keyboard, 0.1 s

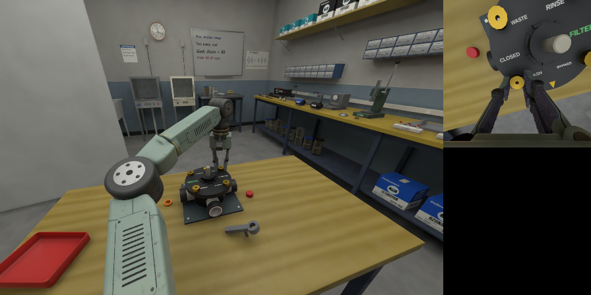R -3 354 567, 0 100 0, -100 0 7, 24. Base. Camera 468, 0 43 90, 100 0 0

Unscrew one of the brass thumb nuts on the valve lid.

> s1 q4 x9
